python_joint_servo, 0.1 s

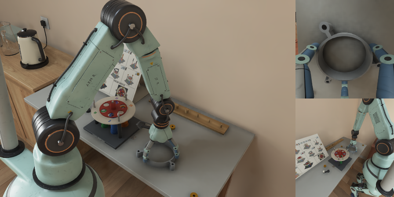R joints 24 27 130 11 17 -22, 316 -153 26, 0 0 -100, 97 -22 0, 133, tips 0 -75 147, 63 36 147, -65 37 147. Torso joints 280. Base. Camera -310 -558 847, 64 48 -59, 61 -79 1
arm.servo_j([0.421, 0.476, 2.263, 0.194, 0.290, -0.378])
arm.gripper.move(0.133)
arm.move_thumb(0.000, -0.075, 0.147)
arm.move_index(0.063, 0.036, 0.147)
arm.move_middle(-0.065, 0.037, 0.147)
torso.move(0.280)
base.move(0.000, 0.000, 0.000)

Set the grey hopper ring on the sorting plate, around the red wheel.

arm.servo_j([0.421, 0.475, 2.264, 0.195, 0.290, -0.379])
arm.gripper.move(0.115)
arm.move_thumb(0.000, -0.049, 0.150)
arm.move_index(0.031, 0.017, 0.149)
arm.move_middle(-0.031, 0.017, 0.149)
